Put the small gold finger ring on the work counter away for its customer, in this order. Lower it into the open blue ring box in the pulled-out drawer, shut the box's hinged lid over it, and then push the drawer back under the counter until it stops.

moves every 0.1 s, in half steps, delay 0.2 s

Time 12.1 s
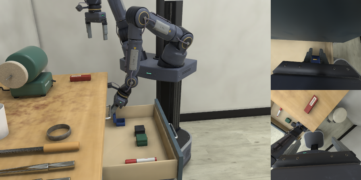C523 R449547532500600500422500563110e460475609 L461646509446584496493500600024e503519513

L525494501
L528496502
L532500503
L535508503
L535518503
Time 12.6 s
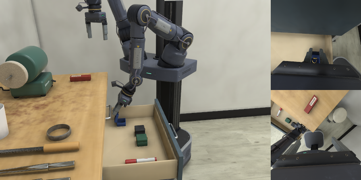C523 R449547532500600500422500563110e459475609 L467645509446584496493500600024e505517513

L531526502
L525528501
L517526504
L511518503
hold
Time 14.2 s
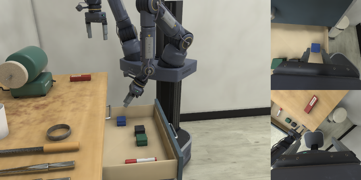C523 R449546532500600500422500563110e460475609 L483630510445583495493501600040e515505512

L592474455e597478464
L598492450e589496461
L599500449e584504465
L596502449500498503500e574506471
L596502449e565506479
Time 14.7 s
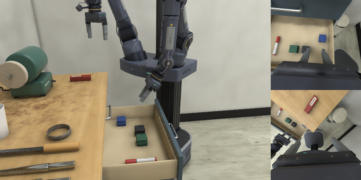C523 R449547532500600500422500563110e459475609 L506620499445583495492500600040e542493506

L598500447e553506484
L598500450
L596502451
L596504449500498500500
L590512451
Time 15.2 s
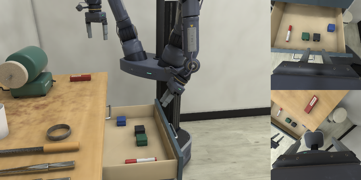C523 R449546532500600500422500563110e459475609 L532621485443582495491500600040e558495501

L582538456
L561568466499500501500
L532592479
L506600492
L493602498
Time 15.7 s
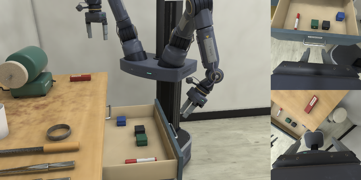C523 R449547532500600500422500563110e459475609 L553632473443582494490500599040e566507491

L483590499
L467562500
L455532498
L455510498
L459500496
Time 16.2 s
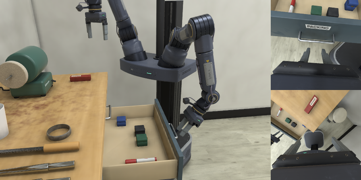C523 R449546532500600500422500563110e459475609 L548654472443582494490500599040e567529481

L455498498
L444496497
L422496494
L408496494
L403496493
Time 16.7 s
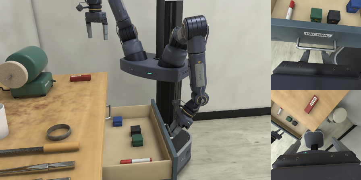C523 R449546532500600500422500563110e460475609 L536655470443582494489500599040e561530480

L403494493
L405494493e444500510
L405494493e446502511
L403494493e447504513
L404494492
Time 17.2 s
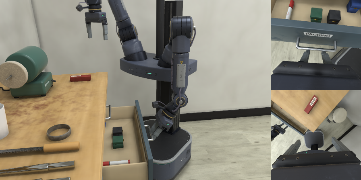C523 R449546532500600500422500563110e459475609 L512656468444582494489500599040e548529482

L404494492
L403494493
L405492493
L408492494
L421492493
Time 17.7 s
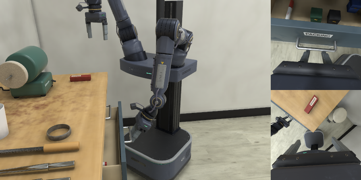C523 R449546532500600500422500563110e460475609 L487656465444582494489500599040e534531485

L438492497
L458492498
L469492498
L476494497
L479494497
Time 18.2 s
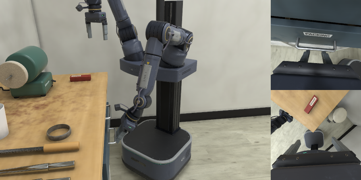C523 R449546532500600500422500563110e460475609 L471656464443582494489500599040e524534489

L486494499
hold
L494494500
hold
L497494500
L514490501
L535486503499500501540
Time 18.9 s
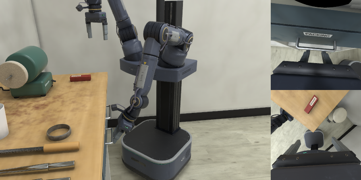C523 R449546532500600500422500563110e460475609 L468656464444582494489500599040e522535490

L562478506500500500540
L577472508500500500540
L583464509500500500540
L576464510500500500540
L556472506500500500540
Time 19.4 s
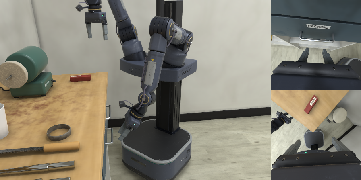C523 R449547532500600500422500563110e459475609 L479651465443582494489500599054e529529488

L537482505500502500530
L518490505
L505496503500500500500
hold
hold
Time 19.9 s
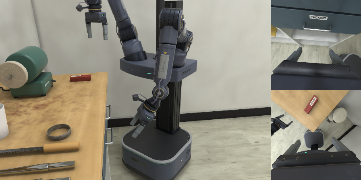C523 R449547532500600500422500563110e459475609 L492645466443582494490500599103e538521488

hold
hold
L501498501
hold
hold
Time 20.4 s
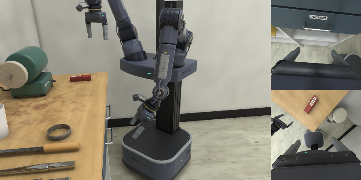C523 R449547532500600500422500563110e460475609 L492645466443582494490500599110e538521488

hold
hold
hold
hold
hold
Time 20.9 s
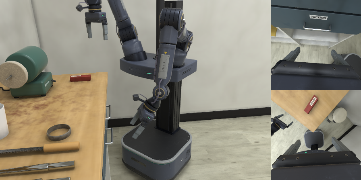C523 R449547532500600500422500563110e460475609 L492645466443582494490500599110e538521488

hold
hold
hold
hold
hold
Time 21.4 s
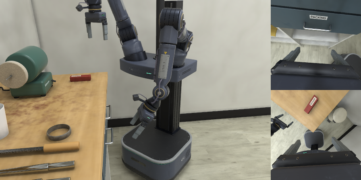C523 R449547532500600500422500563110e460475609 L492645466443582494490500599110e538521488

hold
hold
hold
hold
hold
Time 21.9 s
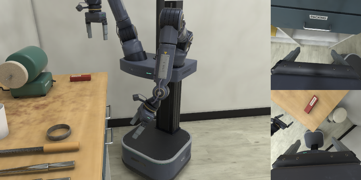C523 R449547532500600500422500563110e460475609 L492645466443582494490500599110e538521488

done
